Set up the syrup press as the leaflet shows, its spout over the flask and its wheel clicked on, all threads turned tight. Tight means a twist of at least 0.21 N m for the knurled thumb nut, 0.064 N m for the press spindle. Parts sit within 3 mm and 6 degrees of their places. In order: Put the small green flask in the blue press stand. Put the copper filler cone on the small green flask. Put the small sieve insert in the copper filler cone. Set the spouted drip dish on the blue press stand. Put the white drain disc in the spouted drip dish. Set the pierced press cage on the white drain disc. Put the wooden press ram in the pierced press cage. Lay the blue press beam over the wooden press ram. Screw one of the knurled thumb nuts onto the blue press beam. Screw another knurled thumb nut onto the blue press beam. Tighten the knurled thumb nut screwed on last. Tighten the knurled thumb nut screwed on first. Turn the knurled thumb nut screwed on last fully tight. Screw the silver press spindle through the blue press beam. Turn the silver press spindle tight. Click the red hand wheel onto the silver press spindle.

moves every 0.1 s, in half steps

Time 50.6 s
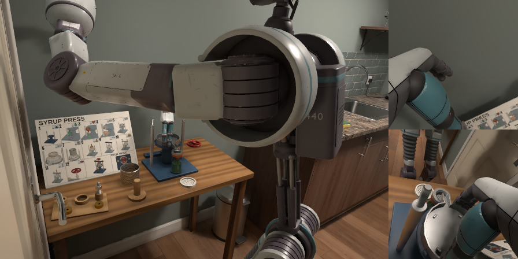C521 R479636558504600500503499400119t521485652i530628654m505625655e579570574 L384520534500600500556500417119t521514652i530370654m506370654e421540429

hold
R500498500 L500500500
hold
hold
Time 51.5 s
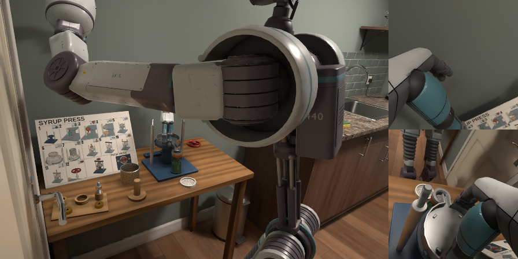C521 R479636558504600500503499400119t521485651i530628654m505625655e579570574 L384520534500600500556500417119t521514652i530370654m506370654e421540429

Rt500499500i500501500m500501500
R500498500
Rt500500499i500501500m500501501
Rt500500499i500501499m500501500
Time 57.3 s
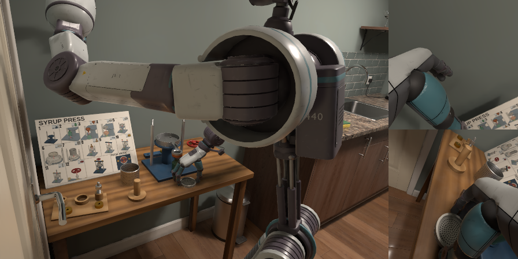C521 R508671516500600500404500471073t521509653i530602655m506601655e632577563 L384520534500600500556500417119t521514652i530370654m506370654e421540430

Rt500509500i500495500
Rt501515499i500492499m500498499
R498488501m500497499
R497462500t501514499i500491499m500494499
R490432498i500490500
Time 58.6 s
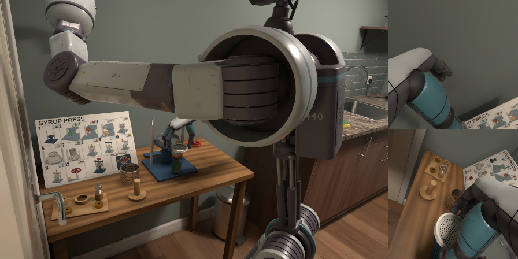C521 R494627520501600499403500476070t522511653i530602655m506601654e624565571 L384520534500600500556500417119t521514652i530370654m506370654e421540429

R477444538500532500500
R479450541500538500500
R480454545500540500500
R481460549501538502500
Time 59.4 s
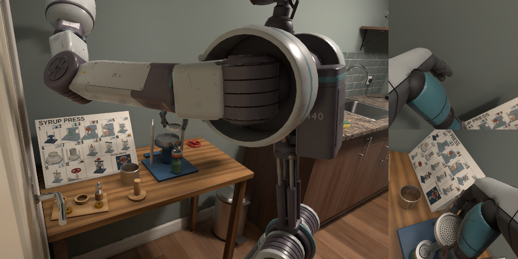C521 R486611541500600499404500529070t522511653i530602655m506601654e620563573 L384520534500600500556500417119t521514652i530370654m506370654e421540429

R484494562500538500500
R483500564503540500500
R482508562503540500500
R481522555502538499500
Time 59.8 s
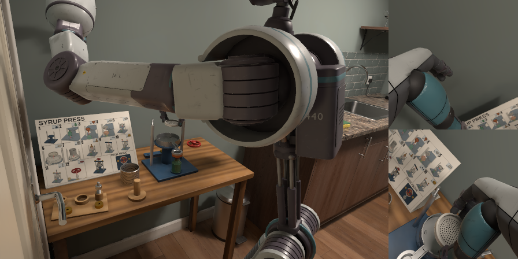C521 R482611554500600499416500555070t522511653i530602655m506601654e616566573 L384520534500600500556500417119t521514652i530370654m506370654e421540429

R480536551502538499500
R480548538502538499500
R483560520501538502500
R486562499501536502500
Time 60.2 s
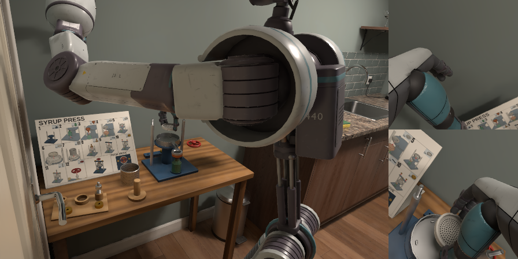C521 R478621561499600498434501575070t522511653i530602655m506601654e609573571 L384520534500600500556500417119t521514652i530370654m506370654e421540429

R492560484502536499500e460548484
R495544481502528499500
hold
R501510494
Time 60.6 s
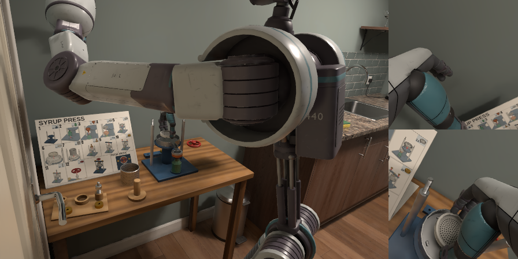C521 R477628558499600499447500585070t522511653i530602655m506601654e603581568 L384520534500600500556500417119t521514652i530370654m506370654e421540429

hold
hold
R500500500
R500500500500498500500
R500504500502490499500
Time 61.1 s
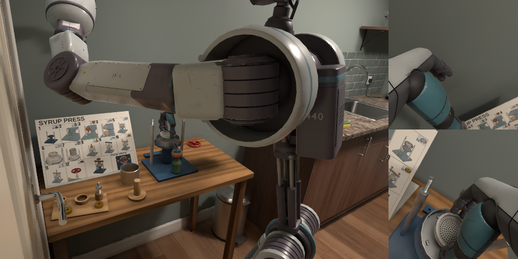C521 R478628558499600499446500584070t522511653i530602655m506601654e604581568 L384520534500600500556500417119t521514652i530370654m506370654e421540429

R503510500503484497500
R503512500502488499500
R503512500500494500500
R500510500
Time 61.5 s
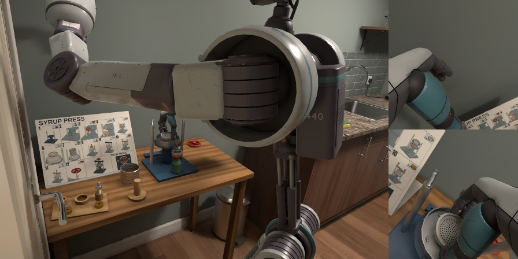C521 R478631558500600500440500580070t522511653i530602655m506601654e605580568 L384520534500600500556500417119t521514652i530370654m506370654e421540429

R500512500
R499512498
R499512498
R500510500
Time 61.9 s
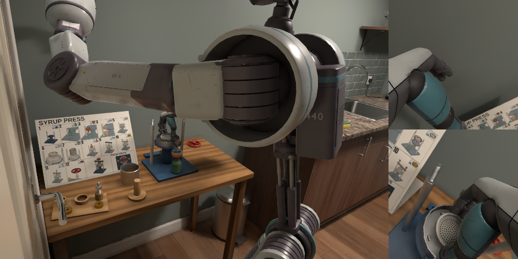C521 R478633558500600500440500580070t522511653i530602655m506601654e606581568 L384520534500600500556500417119t521514652i530370654m506370654e421540429

R500510500
R500508500
R500506500
hold
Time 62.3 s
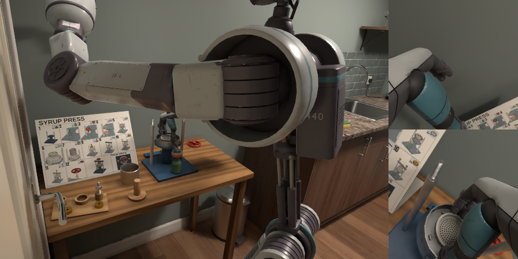C521 R478634558500600500440500580070t522511653i530601655m506601654e606582568 L384520534500600500556500417119t521514652i530370654m506370654e421540429

R500500500
hold
hold
hold
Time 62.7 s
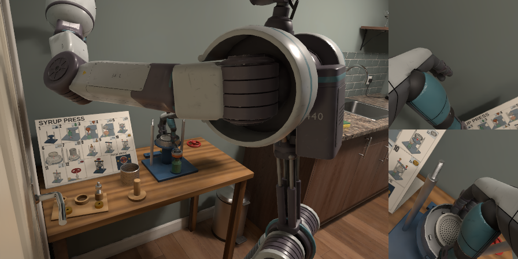C521 R478634558500600500440500580070t522510653i530601655m506601654e606582568 L384520534500600500556500417119t521514652i530370654m506370654e421540429

hold
hold
Rt500512500i499492499m501496500
Rt500505500i499497500m500498500
Rt500499500i500501500m500501500
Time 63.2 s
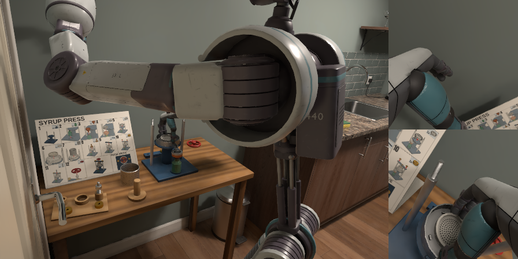C521 R478634558500600500440500580071t521510653i530601655m506601655e606582568 L384520534500600500556500417119t521514652i530370654m506370654e421540429

hold
Ri501501500
Rt500499500i500501500m500502500
Rt500498500i500503500m500503500
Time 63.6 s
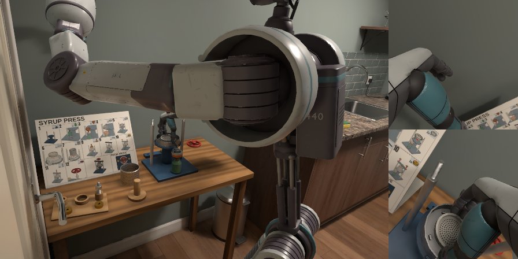C521 R478634558500600500440500580073t521508653i530603655m506601654e606582568 L384520534500600500556500417119t521514652i530370654m506370654e421540429

Rt500497500m500505500
Rm500505500
Rt500496500m500506500
hold
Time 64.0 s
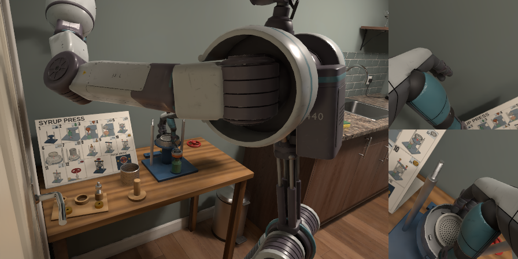C521 R478634558500600501440500580075t522508653i530605655m506602654e606582568 L384520534500600500556500417119t521514652i530370654m506370654e421540429

Rt500495499m500506500
hold
Rt500494500m500506501
hold
Rt500492500i500501500m499508501
R501486502t500489499i500507500m499514501
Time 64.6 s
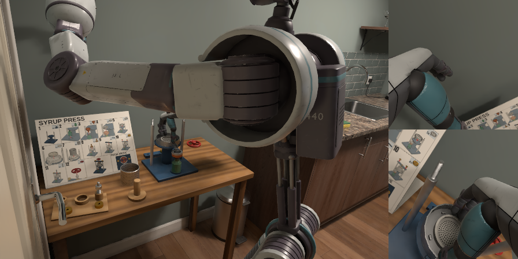C521 R478634558500600501440499580075t522508653i530605655m506603654e606582568 L384520534500600500556500417119t521514652i530370654m506370654e421540429

R498466501t500484499i500512500m499519501
R478454490t500482498i500514499m499520499
R453456474500496500500t499493499i499506499m500509499
R432462453500492500500t500504501i500499500m500496500
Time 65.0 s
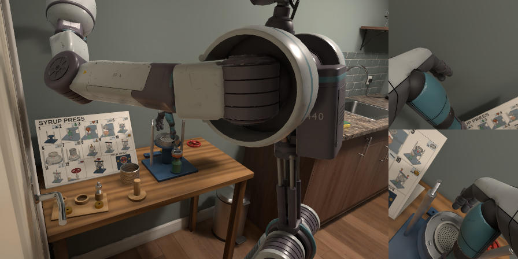C521 R474627556500600500439500579108t522492652i530618654m505624654e601582568 L385520534500600500556500417119t521514652i530370654m506370654e421540429

R422466440500492500500t500508501m501492500e406520493
R420480429500492500500e400522487
R426498424500492500500i500499500m500497500e404528479
R433522420500492500500e416536471
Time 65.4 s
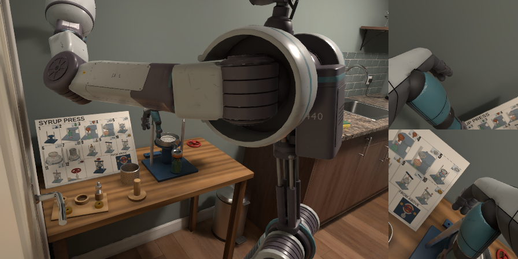C521 R460622544500600500435500576095t522500653i530615655m506616654e581587566 L384520534500600500556500417119t521514652i530370654m506370654e421540429

R440540422500492500500e428538467
R447554424500492500500e440540462
R453564428500492500500e450540461
R458574431500492500500e460540461
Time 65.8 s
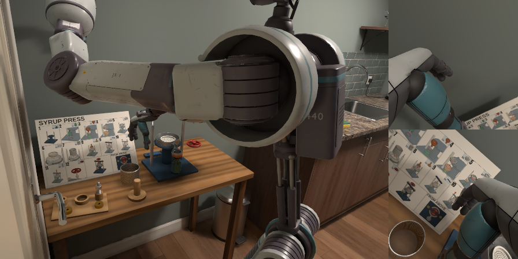C521 R447633527501600500430501572094t522500653i530615655m506615654e568595558 L384520534500600500556500417119t521514652i530370654m506370654e421540429

R462578436498492501500e464540460
R467572444498494501500e472536463
R472562453500494503500e476530468
R481538471501496502500
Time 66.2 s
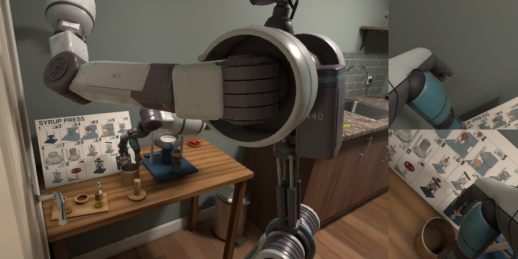C521 R439647515501600500427501568094t522500653i530615655m506615654e561602551 L384520534500600500556500417119t521514652i530370654m506370654e421540429

R493516488
hold
hold
hold
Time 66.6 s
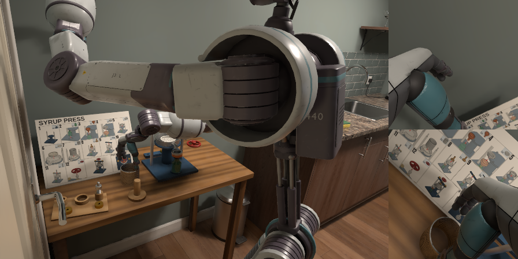C521 R438649513501600500427500568094t522500653i530615655m506615654e560603549 L384520534500600500556500417119t521514652i530370654m506370654e421540429

hold
R503520500
R506540501498498501500
R506550501
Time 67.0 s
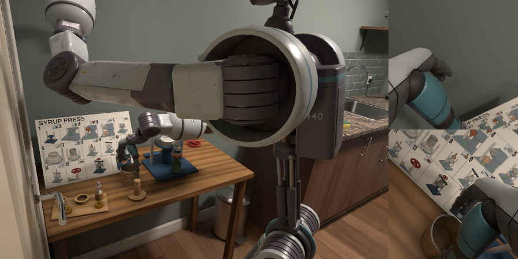C521 R439653513500600500426500567094t522500653i530615655m506615654e561604549 L384520534500600500556500417119t521514652i530370654m506370654e421540429

R503540503
R500524500
R500510500
hold
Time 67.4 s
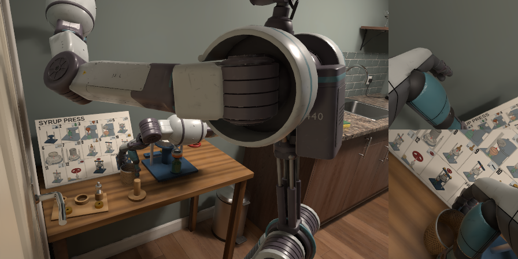C521 R439659513500600499426500567094t522500653i530615655m506615654e563606547 L384520534500600500556500417119t521514652i530370654m506370654e421540429

R500500500
Rt500503500i500498500m500498500
Rt500507500i500495500m500495500
Ri500495500m500495500
Rt500501500i500495500m500495500
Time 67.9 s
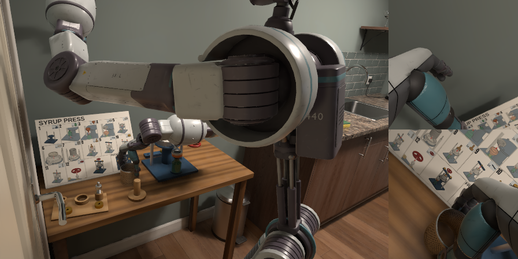C521 R439659513500600499426500567087t522504653i530611655m506612654e563606547 L384520534500600500556500417119t521514652i530370654m506370654e421540429

Ri500495500m500495500
Ri500495500m500495500
Ri499500500m500495500
Ri500501500m500495500
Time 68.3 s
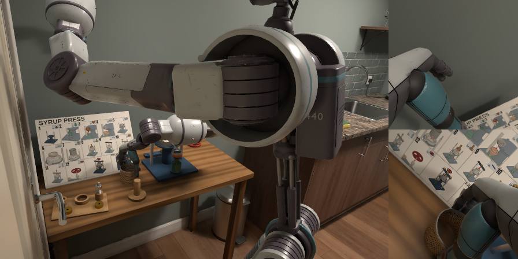C521 R439659513500600499426500567082t522504653i530608655m506605654e563606547 L384520534500600500556500417119t521514652i530370654m506370654e421540429

Rt500506501i500497500m501500500
Rt500512501i500493500m500499500
Rt500517500i500490500m500497499
Rt500516500m500495499
R500496500i500490500
R503476500e498488510
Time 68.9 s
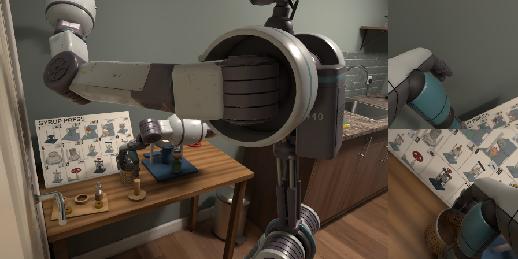C521 R439659513500600499426501567079t522507653i530607655m506606654e563606547 L384520534500600500556500417119t521514652i530370654m506370654e421540429

R507450502e498480517
R517418504501498502500e506470526
R531404506500494500500e514466533
R545398510500492500500e526460541
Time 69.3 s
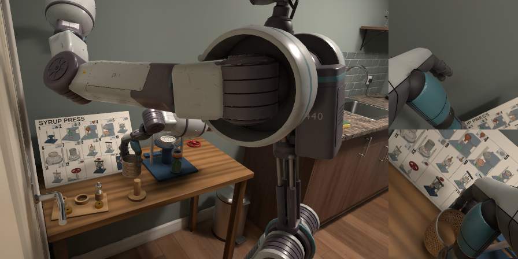C521 R443645514499600500425499566079t522507653i530606655m506606654e564601552 L384520534500600500556500417119t521514652i530370654m506370654e421540429

R553400513499490498500e533456543
R558404517499488498500e542454543
R564410520500488497500e549452543
R570416525502488499500e559450542
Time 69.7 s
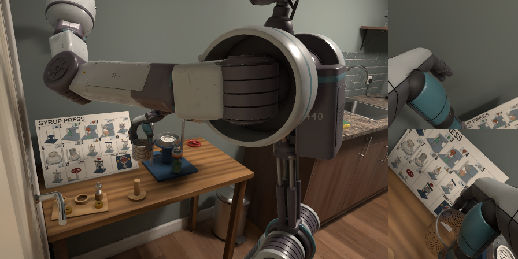C521 R452628517499600500420499561079t521507653i530606655m506606654e573592561 L384520534500600500556500417119t521514652i530370654m506370654e421540429

R574420529500490500500e569446542
R578426537499490498500e581442541
R578434547499488498500e590436539
R576444559499488498500e603432533
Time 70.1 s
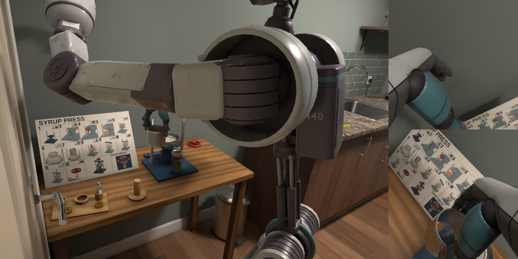C521 R469610524499600500415499553079t521507653i530606655m506606654e589580569 L384520534500600500556500417119t521514652i530370654m506370654e421540429

R572460573499488498500e611430527
R559478589499490498500e609432518
R541500599499492498500e597442510
R516524601e568462500
